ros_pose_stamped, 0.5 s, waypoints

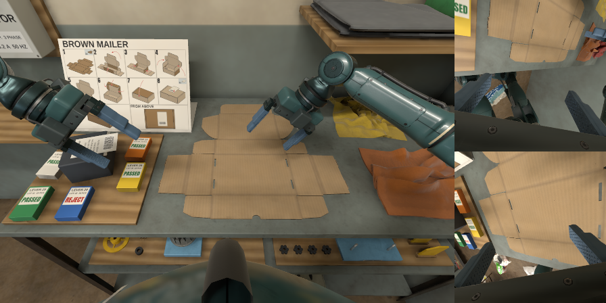R 529 -110 141, 0 53 -85, -1 -85 -53, 110. L 412 216 215, -1 -67 -74, 0 -74 67, 110. Base. Head 0 46. Camera 110 0 515, 70 0 -72, 0 -100 0
right_pose: {position: {x: 0.5292, y: -0.1105, z: 0.1407}, orientation: {x: -0.962, y: 0.003, z: 0.000, w: 0.275}}
right_gripper: {position: 0.1100}
left_pose: {position: {x: 0.4116, y: 0.2157, z: 0.2149}, orientation: {x: 0.934, y: 0.000, z: -0.004, w: 0.358}}
left_gripper: {position: 0.1100}
base: {forward: 0.0000, left: 0.0000, turn_left: 0.000}
head: {pan: 0.000, tilt: 0.799}

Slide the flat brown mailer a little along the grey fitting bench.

right_pose: {position: {x: 0.5292, y: -0.1140, z: 0.1121}, orientation: {x: -0.982, y: 0.004, z: 0.003, w: 0.188}}
left_pose: {position: {x: 0.4518, y: 0.1458, z: 0.1686}, orientation: {x: 0.953, y: 0.000, z: -0.004, w: 0.304}}
left_gripper: {position: 0.0647}
head: {pan: 0.002, tilt: 0.798}
